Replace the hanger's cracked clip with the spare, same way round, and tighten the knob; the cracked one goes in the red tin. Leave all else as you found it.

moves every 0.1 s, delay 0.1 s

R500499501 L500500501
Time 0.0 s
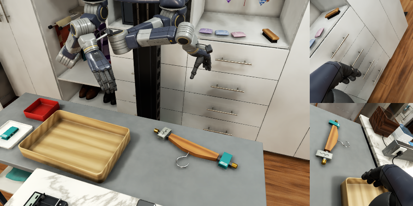C538 R448630453504600500559497419096t515488623i521606624m504606625r487607622l472604602e389631515 L551635482500600500425500434096t515512623i521394624m504394625r487393622l472396602e460603495

Re508506500
Re520514500
Re528517500
Re530516500 L501499501
Re531513500
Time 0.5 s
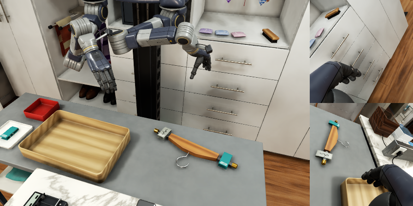C538 R448630453505600500559497419096t515488623i521606624m504606625r487607622l472604602e396635515 L550635482500600500425500434096t515512623i521394624m504394625r487393622l472396602e460603495

Re531511500
Re530509500
Re530507501
Re530505501
Re529503501
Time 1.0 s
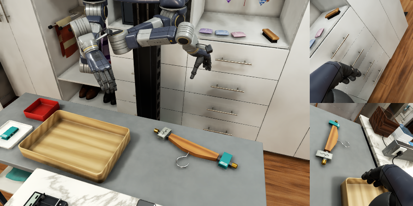C538 R448630453505600500559497419096t515488623i521606624m504606625r487607622l472604602e414641515 L551635482500600500425500434096t515512623i521394624m504394625r487393622l472396602e460603494

Re529501501
Re529499502
Re528498502
R498499504499503501500 L501499497500503497500
R495499508497507501500 L502498493501507494500
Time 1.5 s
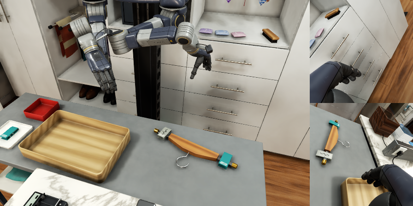C538 R448630453504600500558497419096t515488623i521606624m504606625r487607622l472604602e430642517 L551635481500600500424500435096t515512623i521394624m504394625r487393622l472396602e460603494

R491499511496511501500 L502497489502511491500
R489499513496513501500 L502497486503513489500
R488499514495514501500e502512513 L503497485503513488500
R488499514495515501500 L504497485502513488500
R489499514495515502500 L504497485502514488500
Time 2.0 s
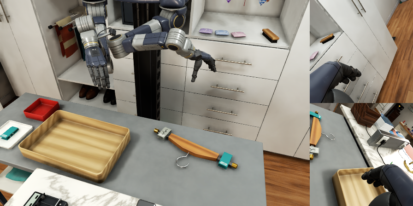C538 R442630459502600491538491408096t515488623i521606624m504606625r487607622l472604602e431647522 L553634474520598503414519453096t515512623i521394624m504394625r487393622l472396602e457611502

R489500514495515502500 L504497485502514488500
R488500514495515501500 L503497486502514487500
R488499514495514501500 L503497486502513487500
R489499514496514502500 L504497486502513488500
R489500514496515502500 L504498485503514488500
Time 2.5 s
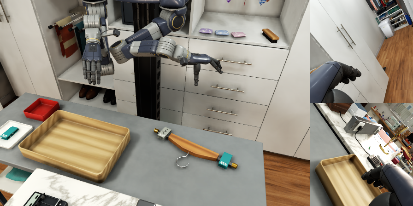C538 R435630466495598481511482402096t515488623i521606624m504606625r487607622l472604602e431653530 L556632465543590499412542478096t515512623i521394624m504394625r487393622l472396602e457622511

R489500514495515501500 L504498486503514488500
R489499514495515501500 L504498486502514489500e509523516
R489499514496514502500 L502499486502514490500
R489500513496514502500 L500500487502515490500
R489500513495515501500 L498500487502517491500
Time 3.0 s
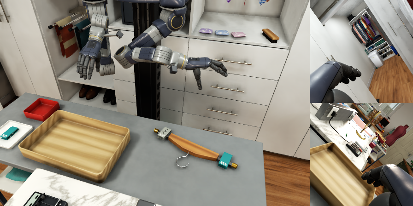C538 R429630472487596476486474404096t515488623i521606624m504606625r487607622l472604602e430658538 L558631457558581490419559501096t515512623i521394624m504394625r487393622l472396602e461634520

R489499514495515501500 L496501488502517493500
R489499514495515502500 L493502489502517496500
R489500513495515502500 L491504489503518497500
R489500513496515502500 L488505490503518499500
R489500513496514501500 L486506491503518501500e493494511
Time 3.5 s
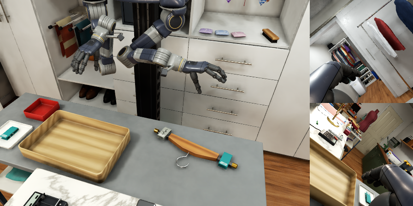C538 R422630480476593472458464417096t515488623i521606624m504606625r487607622l472604602e429661545 L555632448561574472433567532096t515512623i521394624m504394625r487393622l472396602e462639530

R489500513495514501500e493503506 L484506492503518502500e493492508
R489500513495515502500 L483506493503518503500e496496507
R489500513496515502500 L483507493503517505500e510513508
R490499513496515501500 L483508493503517505500e532536509
R490499513495515501500 L482507492503518505500e553551509
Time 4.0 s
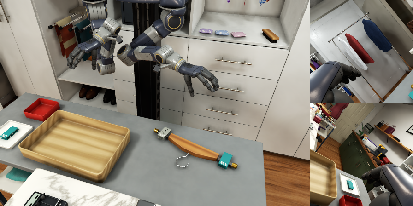C538 R415629487466590472438456435096t515488623i521606624m504606625r487607622l472604602e427663549 L545636443545579459444561557096t515512623i521394624m504394625r487393622l472396602e462639535

R490500512495514502500 L481508492504518505500e564550505
R491500510496512501500 L484507494504515505500e557536501
R493500508497509501500 L487506495503512504500e543522499
R496500505499505501500 L492503498501507502500e523511499
Le507503500
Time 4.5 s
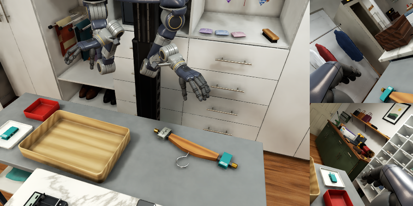C538 R410629492457586473427450454096t515488623i521606624m504606625r487607622l472604602e426663551 L536640439526585454459553574096t515512623i521394624m504394625r487393622l472396602e490660538

hold
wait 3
R500499502
L501499502
hold
hold
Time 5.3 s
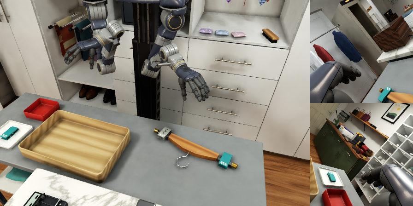C538 R410629492457587474427450454096t515488623i521606624m504606625r487607622l472604602e426663551 L536640439526585454459553574096t515512623i521394624m504394625r487393622l472396602e492661538

hold
B502497500
B510488500
B520476500
B527467500
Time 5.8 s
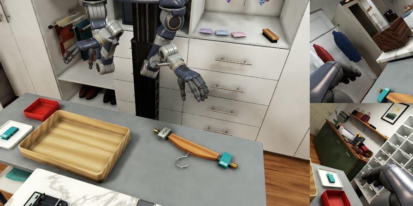C538 R408628491457586474427449454096t515488623i521606624m504606625r487607622l472604602e424663550 L533640438525585453459553574096t515512623i521394624m504394625r487393622l472396602e490661537

B530463500
B527466500
B519476500
L506500504500500501500 B508490500
hold
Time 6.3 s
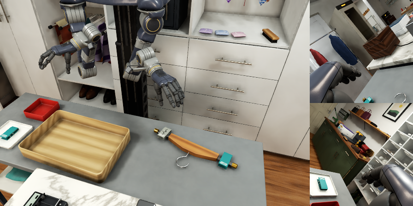C538 R384630483458587474426451454096t515488623i521606624m504606625r487607622l472604602e403663542 L510640429526585454459553574096t515512623i521394624m504394625r487393622l472396602e469661529

hold
hold
hold
hold
hold
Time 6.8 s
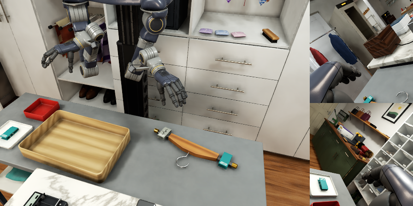C538 R387629483457587474427450454096t515488623i521606624m504606625r487607622l472604602e403663542 L512641430525585454459553574096t515512623i521394624m504394625r487393622l472396602e469661529

hold
hold
hold
hold
Rr500499500
